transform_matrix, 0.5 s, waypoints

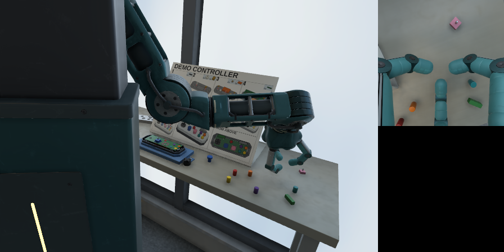R 106 -514 40, 12 -36 -92, -99 -3 -12, 26, tips 0 -21 136, 18 11 136, -19 11 137. Base. Camera -400 -141 376, 91 -15 -38, -14 -99 6
matrix: -0.016 -0.992 0.123 0.106 -0.931 -0.030 -0.363 -0.514 0.364 -0.121 -0.924 0.040; gripper: 0.026; thumb: 0.000 -0.021 0.136; index: 0.018 0.011 0.136; middle: -0.019 0.011 0.137
base: 0.000 0.000 0.000

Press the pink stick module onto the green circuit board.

matrix: -0.591 -0.803 0.079 0.106 -0.797 0.566 -0.212 -0.562 0.126 -0.188 -0.974 0.044; index: 0.018 0.010 0.136; middle: -0.018 0.011 0.137
